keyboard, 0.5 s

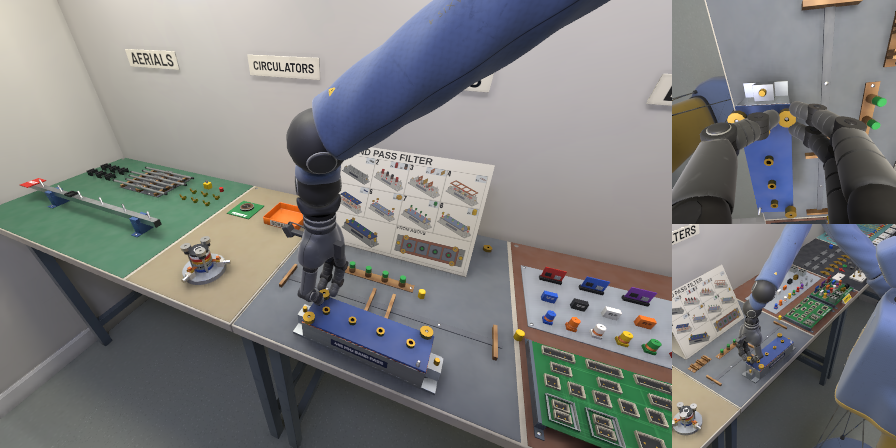R -29 490 450, 0 100 1, 53 -1 85, 12, tips 0 -17 176, 15 16 177, -15 17 178. Camera 577, 0 57 82, 100 0 0

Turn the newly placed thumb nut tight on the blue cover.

> a1 w3 e55 x12 thumb 0 2 -1 index 0 -1 0 middle 0 -2 -1
